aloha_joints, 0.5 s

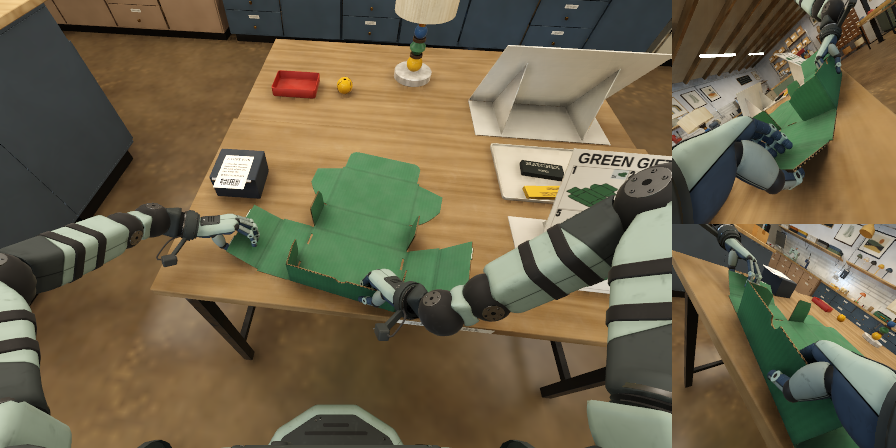R joints 103 30 24 129 -18 44 -51, 390 -62 26, -2 35 -93, 95 30 10, 0, tips 23 41 100, 17 49 105, 4 42 101, -10 40 100. L joints 78 48 60 65 -3 -55 -100, 520 210 23, -11 -48 -87, -36 84 -41, 29, tips 12 -19 103, 18 -58 104, 3 -63 105, -11 -67 102. Torso joints 720. Base. Head 0 54. Camera 127 1 663, 58 0 -81, 0 -100 0
[1.361, 0.833, 1.043, 1.131, -0.051, -0.965, -1.744, 0.35, 0.012, -0.019, 0.103, 0.018, -0.058, 0.104, 0.003, -0.063, 0.105, -0.011, -0.067, 0.102, 1.792, 0.518, 0.427, 2.246, -0.306, 0.769, -0.891, 0.00, 0.023, 0.041, 0.100, 0.017, 0.049, 0.105, 0.004, 0.042, 0.101, -0.010, 0.040, 0.100, 0.720, 0.000, 0.000, 0.000, 0.000, 0.947]

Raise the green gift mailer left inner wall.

[1.544, 0.897, 1.048, 1.374, 0.126, -0.819, -1.750, 0.29, 0.012, -0.019, 0.104, 0.018, -0.059, 0.105, 0.003, -0.060, 0.105, -0.011, -0.064, 0.102, 1.767, 0.500, 0.429, 2.168, -0.296, 0.716, -0.863, 0.00, 0.019, 0.064, 0.085, 0.016, 0.027, 0.095, 0.004, 0.041, 0.101, -0.010, 0.040, 0.100, 0.720, 0.000, 0.000, 0.000, 0.000, 0.946]
